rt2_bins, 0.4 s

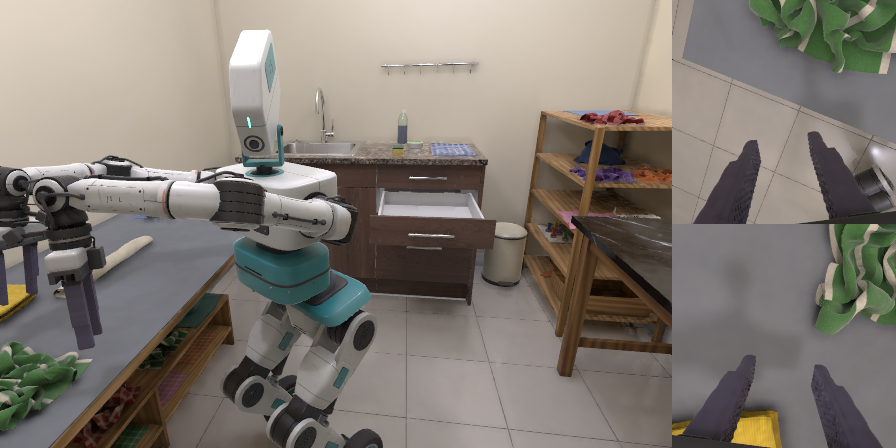R 620 -225 897, 17 -1 -98, 86 48 15, 56. L 559 108 916, 8 17 -98, -44 -88 -19, 48. Base. Camera 679 865 1351, -66 -66 -35, -70 72 -2

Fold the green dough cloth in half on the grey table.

0 128 128 128 128 128 128 143 126 86 120 116 139 85 150 128 128 128
